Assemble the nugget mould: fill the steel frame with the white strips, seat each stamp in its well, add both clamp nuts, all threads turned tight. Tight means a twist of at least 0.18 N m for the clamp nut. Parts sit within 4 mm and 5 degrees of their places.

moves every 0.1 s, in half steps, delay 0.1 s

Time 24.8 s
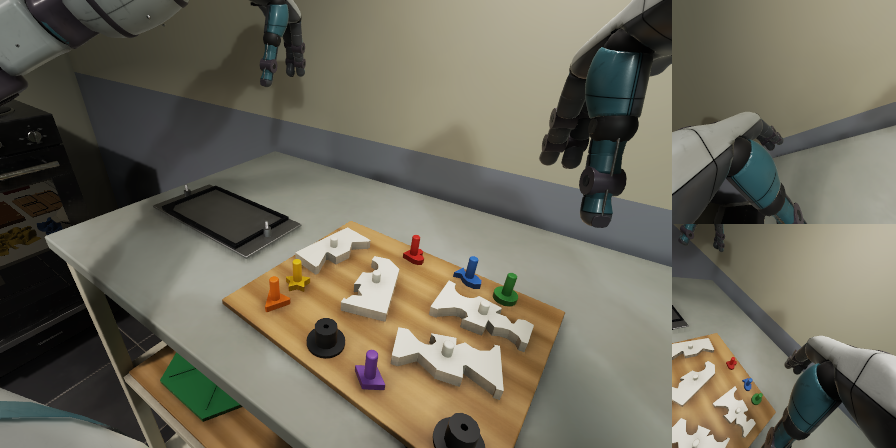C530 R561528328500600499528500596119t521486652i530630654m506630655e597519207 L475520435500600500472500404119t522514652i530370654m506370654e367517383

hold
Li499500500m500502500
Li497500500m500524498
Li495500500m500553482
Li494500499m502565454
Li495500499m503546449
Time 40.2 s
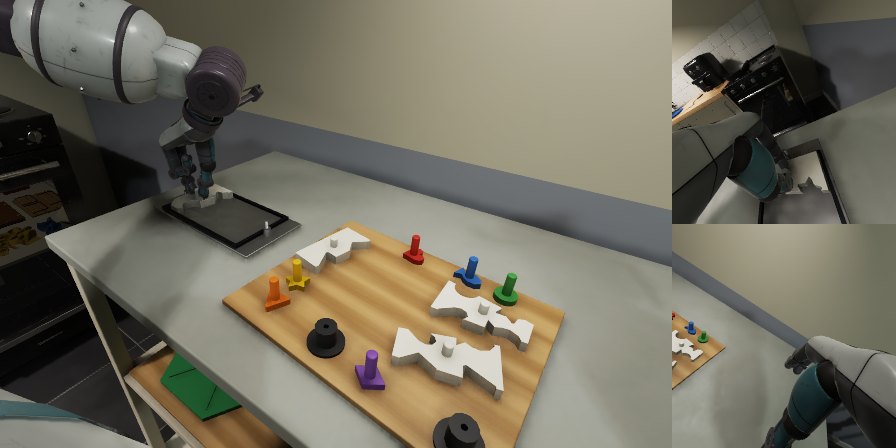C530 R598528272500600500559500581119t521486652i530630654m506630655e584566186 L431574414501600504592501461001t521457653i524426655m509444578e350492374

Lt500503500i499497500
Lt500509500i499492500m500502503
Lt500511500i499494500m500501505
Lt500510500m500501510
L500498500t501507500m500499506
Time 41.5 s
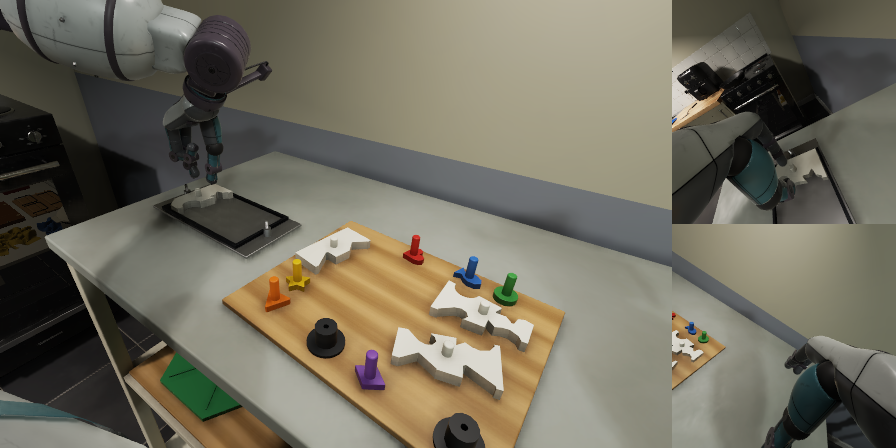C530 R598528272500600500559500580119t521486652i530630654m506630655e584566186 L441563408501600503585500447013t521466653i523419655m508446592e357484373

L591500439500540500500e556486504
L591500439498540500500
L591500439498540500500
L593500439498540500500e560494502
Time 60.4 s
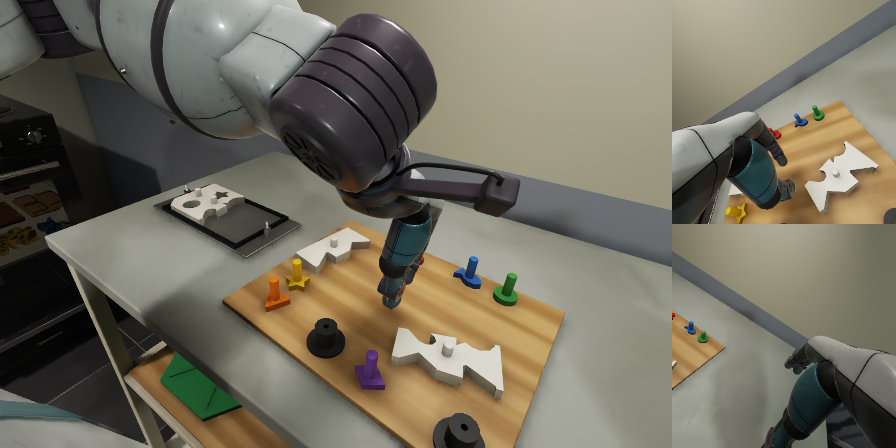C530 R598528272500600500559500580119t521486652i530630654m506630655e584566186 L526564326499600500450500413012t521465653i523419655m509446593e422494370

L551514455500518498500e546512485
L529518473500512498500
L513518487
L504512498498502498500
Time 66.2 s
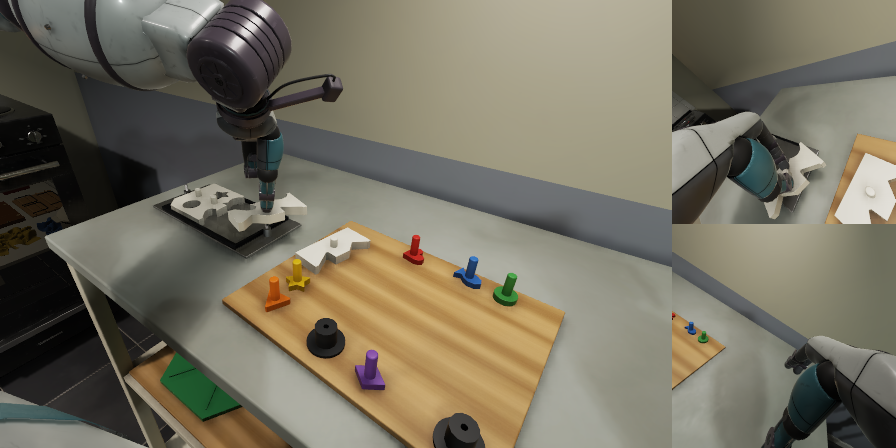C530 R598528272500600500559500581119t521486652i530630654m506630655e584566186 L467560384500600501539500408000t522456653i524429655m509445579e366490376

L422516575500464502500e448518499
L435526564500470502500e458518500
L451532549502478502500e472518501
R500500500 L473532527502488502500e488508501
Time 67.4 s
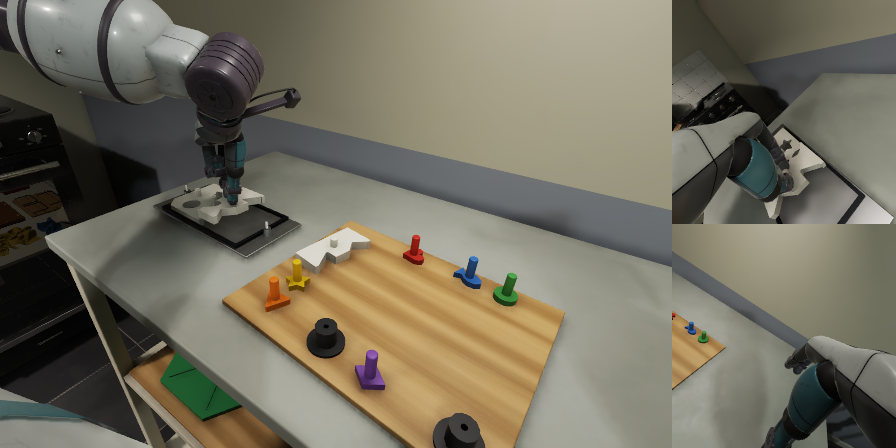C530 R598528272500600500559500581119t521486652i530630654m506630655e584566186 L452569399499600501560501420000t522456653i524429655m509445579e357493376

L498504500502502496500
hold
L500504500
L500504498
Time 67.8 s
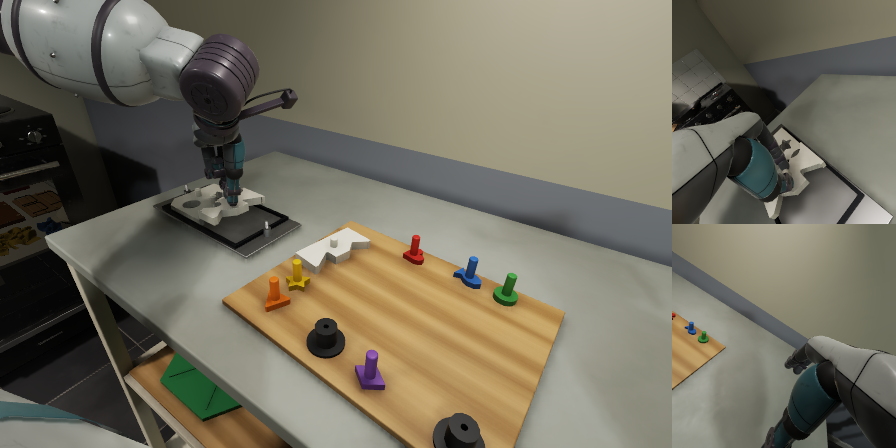C530 R598528272500600500559500581119t521486652i530630654m506630655e584566186 L452569399501600502559501419000t522456653i524429655m509445579e356494376

L500508498504500496500
L498510498509500493500
L496512498509500493500
L496512496507500495500
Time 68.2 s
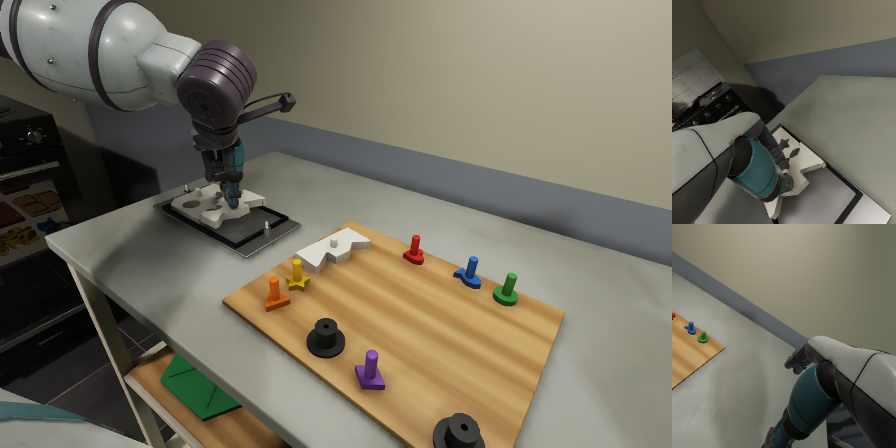C530 R598528272500600500559500581119t521486652i530630654m506630655e584566186 L452571399504600506559502419000t522456653i524429655m509445579e354495376

L496508496504500496500
L496504496
L498502498498500504500
L502506502493500507500
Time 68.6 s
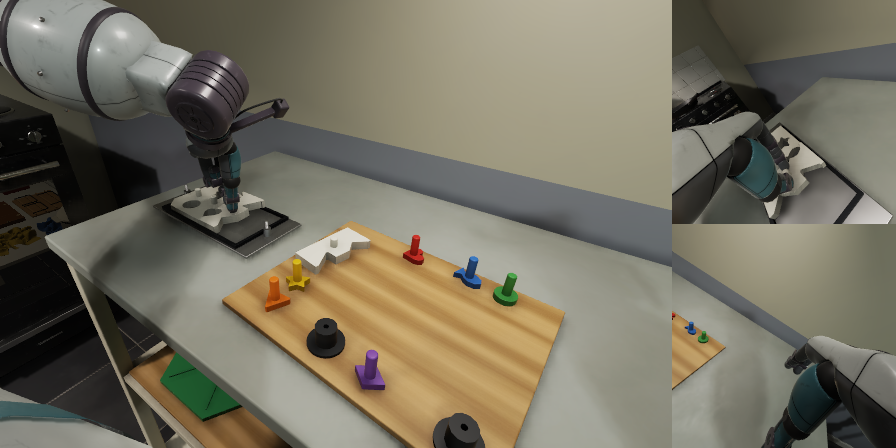C530 R598528272500600500559500581119t521486652i530630654m506630655e584566186 L451573398506599508559503419000t522456653i524429655m509445579e353496376

L504508504491500507500
L503510506491500505500
L502506504
L500502502498500502500
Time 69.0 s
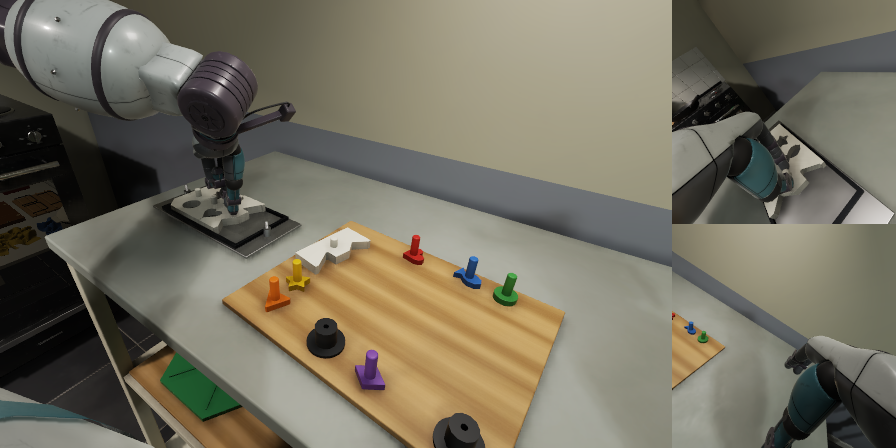C530 R598528272500600500559500580119t521486652i530630654m506630655e584566186 L452574399502600503559501419000t522456653i524429655m509445579e356497377

Le504492498
hold
hold
hold
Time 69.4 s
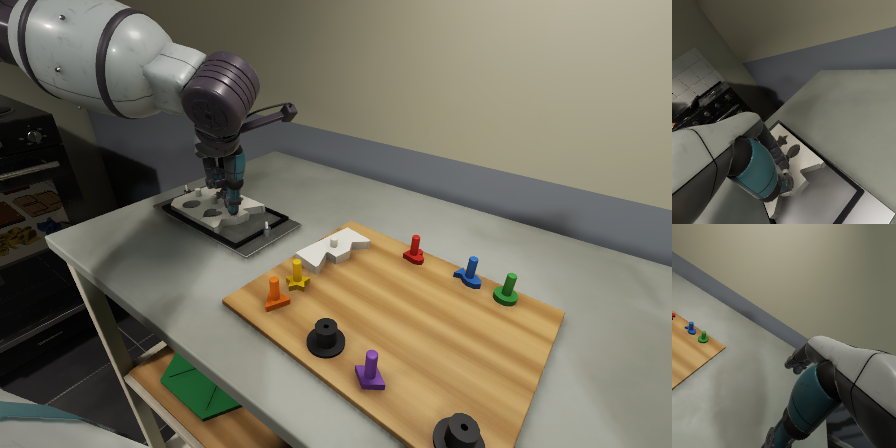C530 R598528272500600500559500580119t521486652i530630654m506630655e584566186 L452574399501600502559501419000t522457653i524428656m509445579e356496377

hold
Lt501495499i501504499
Lt500499500i500500501
Lt500501500i500499500
hold
Lt500501500i500499499
Lt500501500
Lt500505500i499495500m500500501
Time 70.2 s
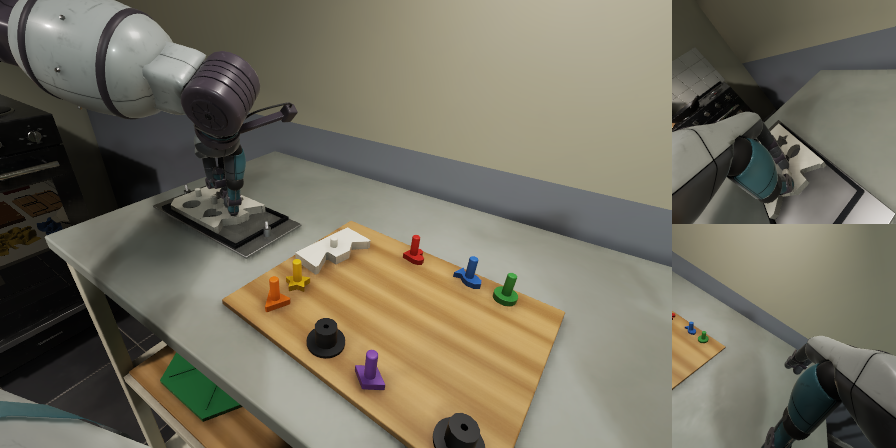C530 R598528272500600500559500580119t521486652i530630654m506630655e584566186 L452574399501600502559501419002t521458653i524427655m509445579e356496377

Lt500510500i499491500m500501506
Lt500511500i499493500m500501505
Lt500509500m500501509
Lt500506500
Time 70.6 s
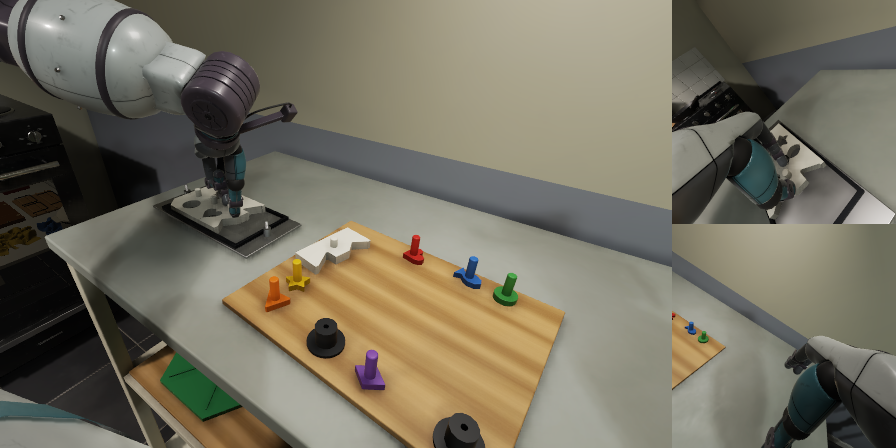C530 R598528272500600500559500580119t521486652i530630654m506630655e584566186 L452574399501600502559501419015t521468653i523419655m509446586e356496377

Lt500499500m500500506
L500494500t500496500
L500482500m500499502
L504464498t500497500
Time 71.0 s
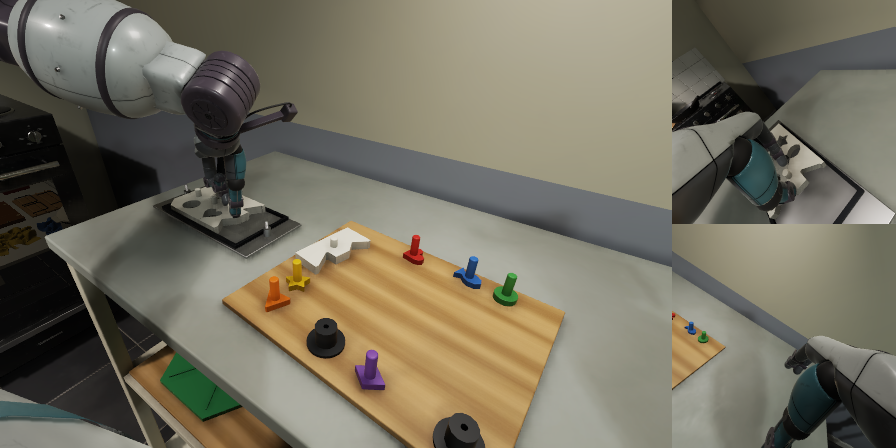C530 R598528272500600500559500580119t521486652i530630654m506630655e584566186 L452573399501600502559501419014t521467653i523419655m509446592e356495377

L511446495m500500501
L532448483500498500500e531468495
L566468462500494500500e572474503
L594488447498494502500e608464501
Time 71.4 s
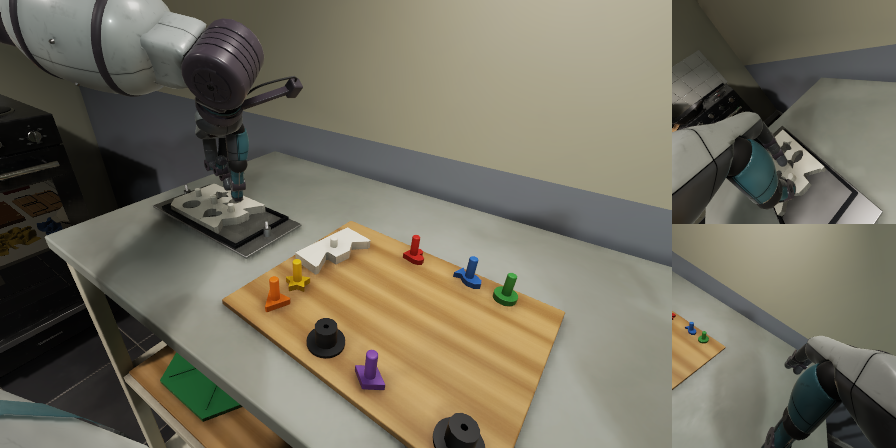C530 R598527272500600500559500581119t521486652i530630654m506630655e584566186 L458564395502600502560501420012t522465653i523419655m509446593e362490376

L604496444498492502500e619456494
L602496444498492502500e622466490
L600498442498492500500e615486492
L600502444498492500500e611500491
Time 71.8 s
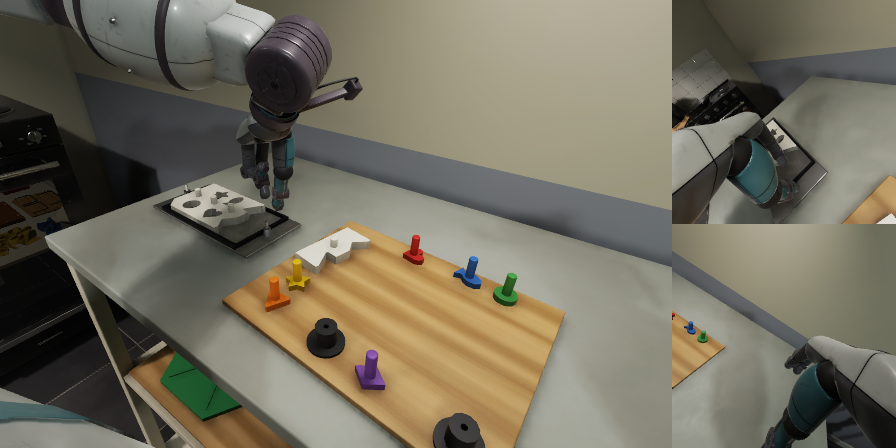C530 R598528272500600500559500580119t521486652i530630654m506630655e584566186 L479563383500600501564501424012t522465653i523419655m509446593e387484375

L600506446498494500500e612506487
L592510449498494500500e602508484
L577514456500494500500
L554516467
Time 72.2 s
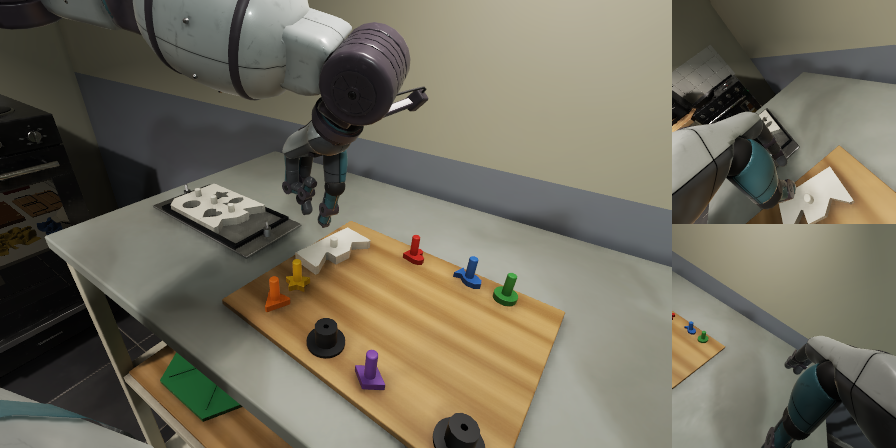C530 R598528272500600500559500580119t521486652i530630654m506630655e584566186 L498565373500600500568500427012t522465653i523419655m509446593e409485371

L530520481
L513516493
hold
hold
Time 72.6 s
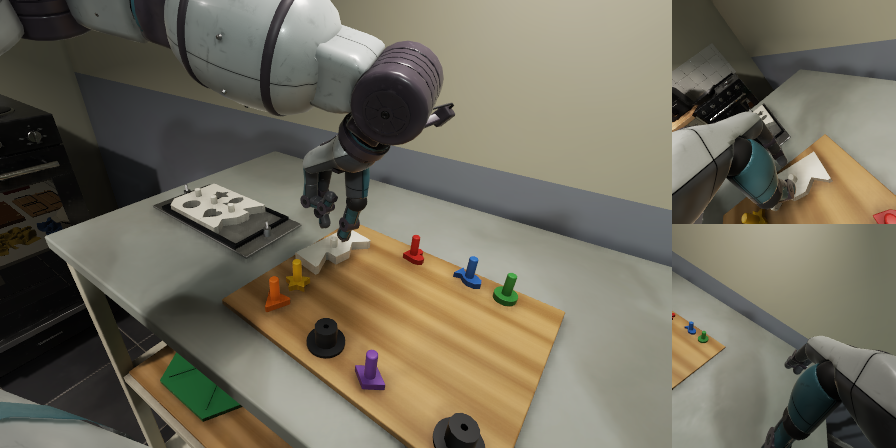C530 R598528272500600500559500581119t521486652i530630654m506630655e584566186 L502568371500600500568500427012t522465653i523419655m509446593e414488371

hold
L500504500
L500510500
L500516500
L500518500500498500500
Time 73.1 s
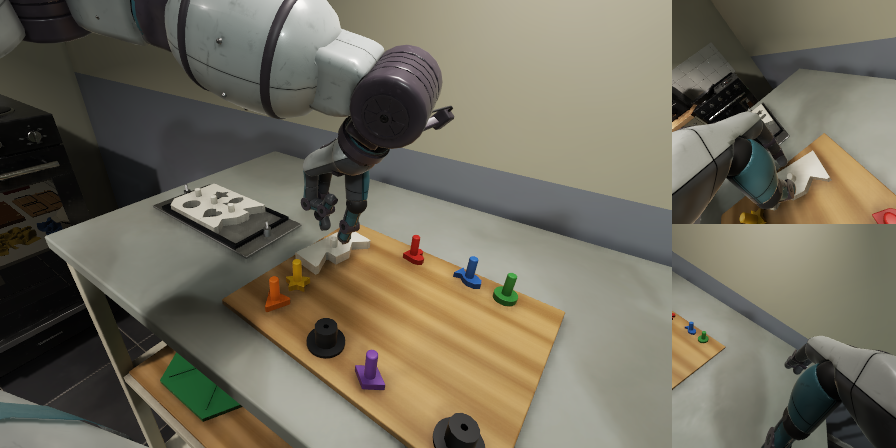C530 R598528272500600500559500580119t521486652i530630654m506630655e584566186 L502570370500600500568500427012t522465653i523419655m509446593e414489371

L500518500
L500516500
L500512500
L500508500
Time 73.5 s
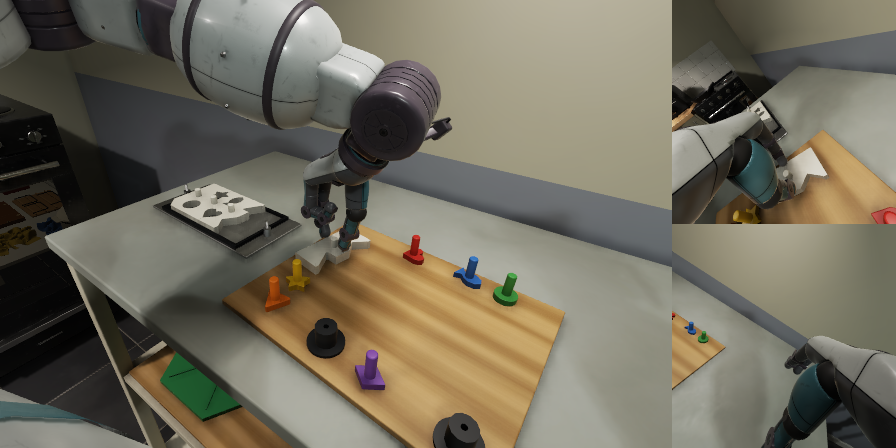C530 R598528272500600500559500580119t521486652i530630654m506630655e584566186 L502573370500600500569500428012t522465653i523419655m509446593e414491372

L500504500
L500502500
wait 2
Lt500497500i501504500
Lt500495500i501505500
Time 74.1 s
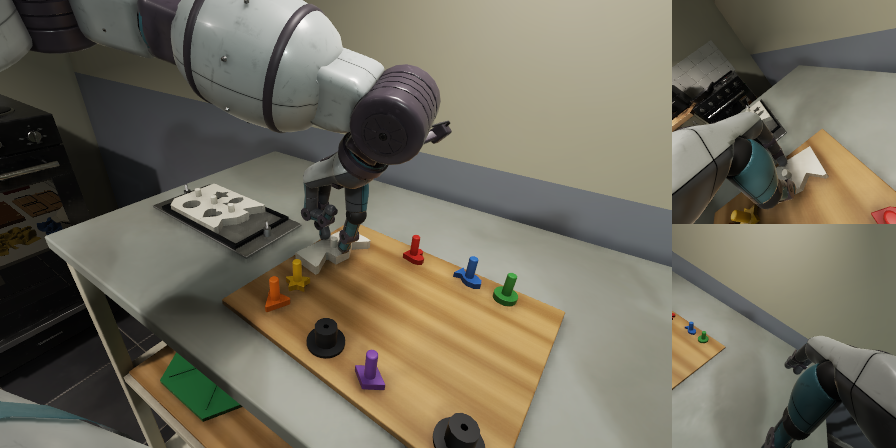C530 R598528272500600500559500580119t521486652i530630654m506630655e584566186 L502573370500600500569500428011t522465653i523419655m509446593e414491372

Li501506500
Lt500495500i500506500
Lt499496500i500506500
Lt500496500i501506500
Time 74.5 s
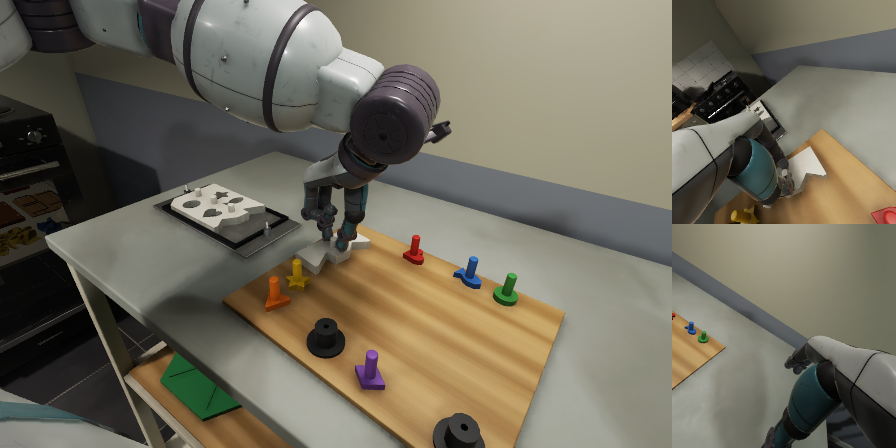C530 R598528272500600500559500581119t521486652i530630654m506630655e584566186 L502573370500600500569500428002t522459653i524427655m509446593e414491372

Lt500496500i501506500
Lt500498499i500503499
Lt501495498i501506497m500500498
Lt501491497i502509496m500501496
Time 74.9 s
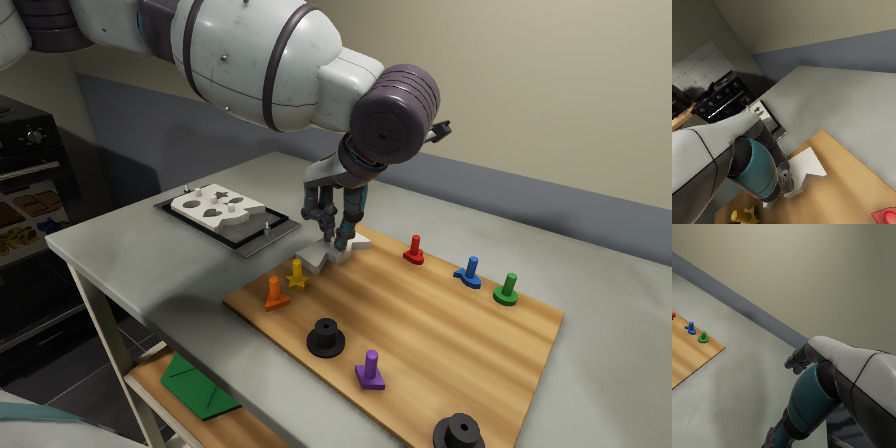C530 R598528272500600500559500580119t521486652i530630654m506630655e584566186 L502573370500600500569500428000t521458653i524429655m509446592e414491372

hold
Li501508498m500500496
Lm500500496
Lt501492498m500500496
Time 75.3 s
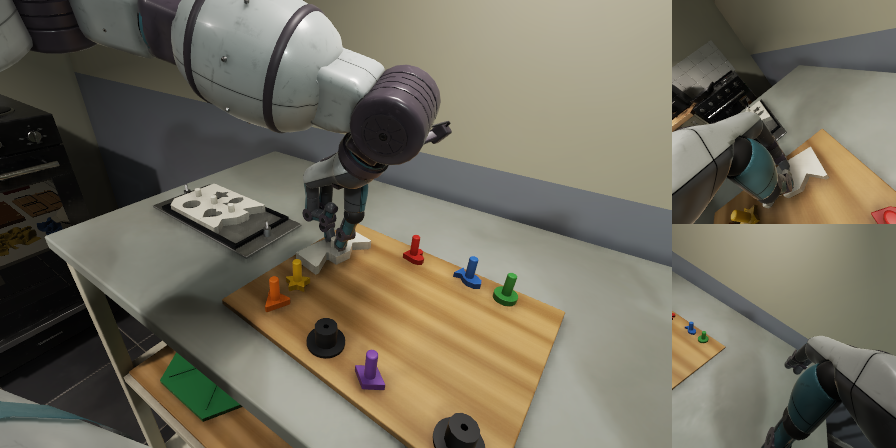C530 R598528272500600500559500580119t521486652i530630654m506630655e584566186 L502573370500600500569500428000t522457653i525429655m509446587e415491372

Lm500500496
L500496500498502500500
L498486500498504500500m500500496
L496478502500508500500
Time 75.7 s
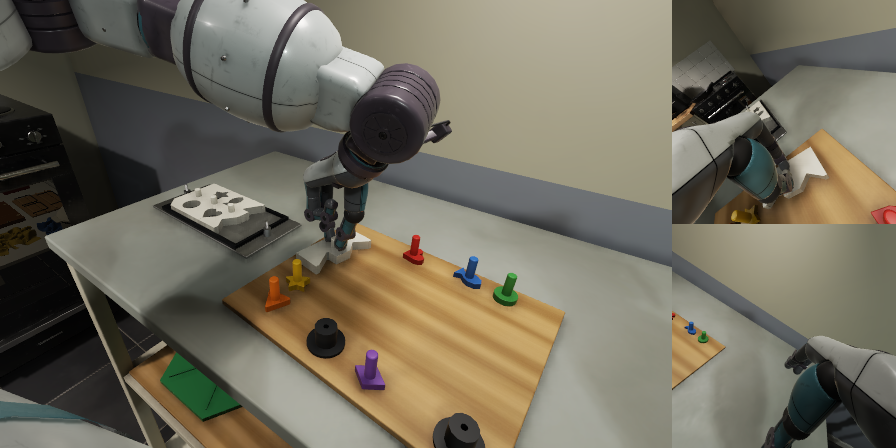C530 R598528272500600500559500580119t521486652i530630654m506630655e584566186 L502572370500600500568500427000t522457653i524429655m509446582e414491372

L491474505500516500500
L487474507500526500500m500499498e466474501
L483476508500534500500e456472502
L483482510500538500500
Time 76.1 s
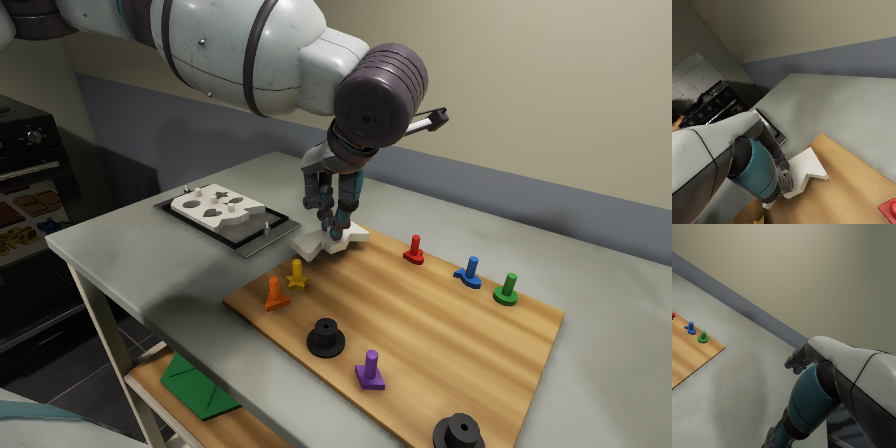C530 R598528272500600500559500581119t521486652i530630654m506630655e584566186 L500567372500600500555500416000t522457653i524429655m509445579e408486372

L483488510500540500500
L481490510500540498500
L481492510500540498500
L481494510500540498500e439494506
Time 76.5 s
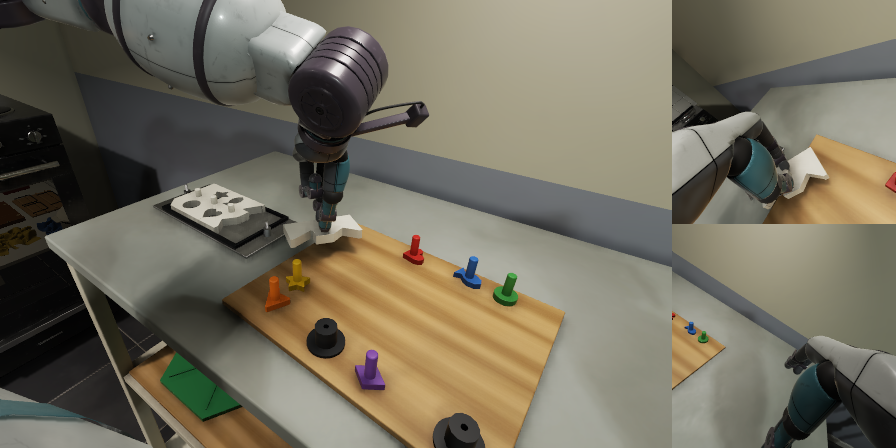C530 R598528272500600500559500581119t521486652i530630654m506630655e584566186 L496565374500600500529500404000t522457653i524429655m509445579e396485374

L481494510500540500500
L481496510500540500500
L481496510500540500500
L481498510498540498500
